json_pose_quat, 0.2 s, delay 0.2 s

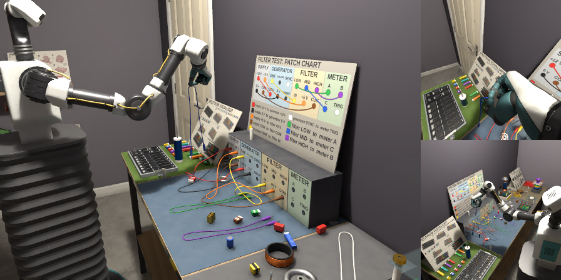R 602 -213 419, -17 44 -88, 91 41 3, 0, tips 18 37 107, 20 50 108, 7 44 68, -10 41 60, -21 40 55. Base. Camera -100 -1431 637, 51 80 -32, 84 -55 -3
{"arm": {"position": [0.602, -0.213, 0.419], "rotation": [0.199, -0.523, -0.816, -0.145], "gripper": 0.000, "thumb": [0.018, 0.037, 0.107], "index": [0.020, 0.050, 0.108], "middle": [0.007, 0.044, 0.068], "ring": [-0.010, 0.041, 0.060], "little": [-0.021, 0.040, 0.055]}, "base": [0.000, 0.000, 0.000]}

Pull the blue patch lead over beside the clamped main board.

{"arm": {"position": [0.603, -0.213, 0.420], "rotation": [0.199, -0.524, -0.815, -0.146], "thumb": [0.017, 0.040, 0.105], "index": [0.020, 0.047, 0.106], "middle": [0.007, 0.044, 0.067], "ring": [-0.010, 0.042, 0.060]}}
